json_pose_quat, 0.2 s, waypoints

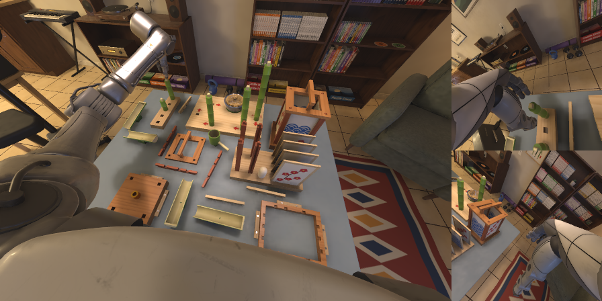R 472 -439 416, 0 0 -100, 99 17 0, 104, tips 9 -10 133, 25 112 135, 6 113 135, -11 113 131. L 808 466 197, -1 -1 -100, -85 -52 2, 53, tips 13 -16 134, 25 -85 136, 6 -86 136, -11 -86 132. Base. Head 12 55. Camera 125 14 597, 56 12 -82, 21 -98 0
{"right": {"position": [0.472, -0.439, 0.416], "rotation": [0.001, -0.643, -0.766, -0.001], "gripper": 0.104, "thumb": [0.009, -0.010, 0.133], "index": [0.025, 0.112, 0.135], "middle": [0.006, 0.113, 0.135], "ring": [-0.011, 0.113, 0.131]}, "left": {"position": [0.808, 0.466, 0.197], "rotation": [0.008, 0.871, -0.490, -0.003], "gripper": 0.053, "thumb": [0.013, -0.016, 0.134], "index": [0.025, -0.085, 0.136], "middle": [0.006, -0.086, 0.136], "ring": [-0.011, -0.086, 0.132]}, "base": [0.000, 0.000, 0.000], "head": [0.208, 0.960]}

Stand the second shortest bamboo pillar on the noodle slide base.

{"right": {"rotation": [0.002, -0.643, -0.766, -0.001], "middle": [0.007, 0.113, 0.135]}, "left": {"position": [0.820, 0.488, 0.182], "rotation": [0.000, 0.887, -0.462, 0.000], "thumb": [0.013, -0.016, 0.135], "middle": [0.007, -0.085, 0.136], "ring": [-0.011, -0.087, 0.132]}, "head": [0.210, 0.960]}
